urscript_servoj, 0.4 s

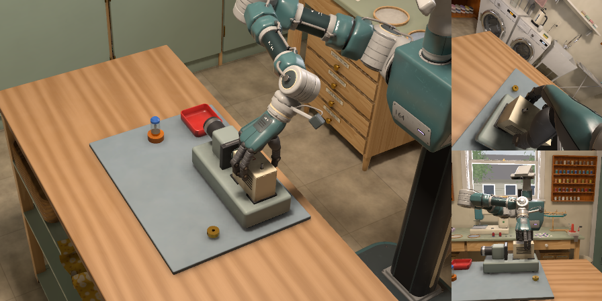R joints 112 41 -102 122 68 -79 86, 504 -58 140, 0 0 -100, 100 -4 0, 69, tips 15 3 125, 24 86 125, 7 88 125, -10 40 66, -22 39 59. Torso joints 586. Base. Camera 1271 983 1304, -41 -64 -65, -85 52 3
servoj([1.9535, 0.7194, -1.7743, 2.1225, 1.1944, -1.3865, 1.4968])
rq_move(72)
set_thumb([0.015, 0.003, 0.125])
set_index([0.024, 0.086, 0.125])
set_middle([0.007, 0.088, 0.125])
set_ring([-0.010, 0.040, 0.066])
set_little([-0.022, 0.039, 0.059])
set_torso([0.586])
set_base([0.000, 0.000, 0.0000])

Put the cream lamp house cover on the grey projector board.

servoj([1.9466, 0.7208, -1.7780, 2.1274, 1.1818, -1.3824, 1.5024])
rq_move(107)
set_thumb([0.015, 0.009, 0.125])
set_index([0.024, 0.077, 0.125])
set_middle([0.006, 0.080, 0.125])
set_ring([-0.010, 0.040, 0.065])
set_little([-0.021, 0.040, 0.059])
set_base([0.000, 0.000, -0.0002])
